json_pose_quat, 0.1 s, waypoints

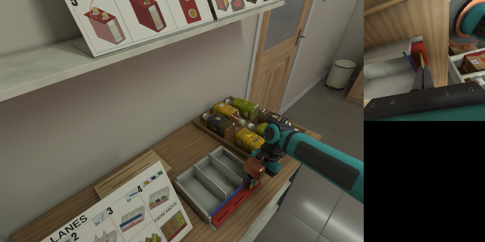R 408 -211 59, 14 38 -92, -93 36 0, 1. Camera 392 309 769, 43 -65 -63, -86 -50 -7
{"arm": {"position": [0.408, -0.211, 0.059], "rotation": [0.170, -0.555, 0.806, 0.117], "gripper": 0.001}}

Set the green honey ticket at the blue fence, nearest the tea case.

{"arm": {"position": [0.407, -0.211, 0.056], "rotation": [0.183, -0.553, 0.803, 0.127], "gripper": 0.000}}
